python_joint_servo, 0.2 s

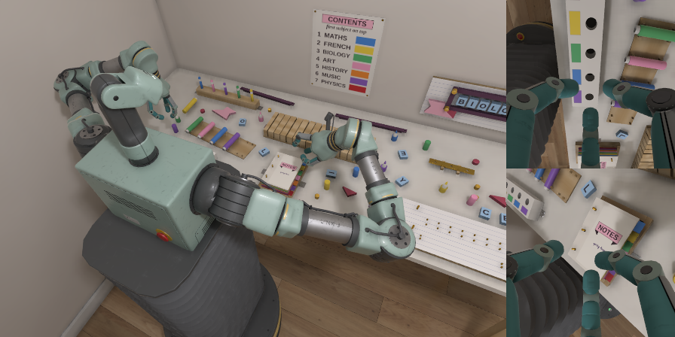R joints 33 66 -24 122 -103 88 -69, 406 -236 186, 15 67 -73, -2 -74 -68, 28, tips 0 -39 147, 12 7 147, -11 7 146. L joints 83 64 -67 129 -128 130 50, 369 295 217, 0 -3 -100, 85 52 -1, 29, tips 0 23 147, 19 -11 147, -20 -11 147. Torso joints 366. Base. Camera -271 -497 996, 52 37 -77, 46 -88 -10
right.servo_j([0.576, 1.152, -0.417, 2.125, -1.797, 1.538, -1.204])
right.gripper.move(0.028)
right.move_thumb(0.000, -0.039, 0.147)
right.move_index(0.012, 0.007, 0.147)
right.move_middle(-0.011, 0.007, 0.146)
left.servo_j([1.442, 1.113, -1.161, 2.245, -2.243, 2.272, 0.870])
left.gripper.move(0.029)
left.move_thumb(0.000, 0.023, 0.147)
left.move_index(0.019, -0.011, 0.147)
left.move_middle(-0.020, -0.011, 0.147)
torso.move(0.366)
base.move(0.000, 0.000, 0.000)

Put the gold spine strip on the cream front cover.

right.servo_j([0.851, 1.103, -0.630, 2.157, -2.009, 1.791, -1.155])
right.move_index(0.011, 0.007, 0.147)
right.move_middle(-0.012, 0.007, 0.147)
left.servo_j([1.456, 1.120, -1.187, 2.243, -2.264, 2.288, 0.845])
left.gripper.move(0.030)
left.move_index(0.020, -0.011, 0.147)
left.move_middle(-0.020, -0.012, 0.147)
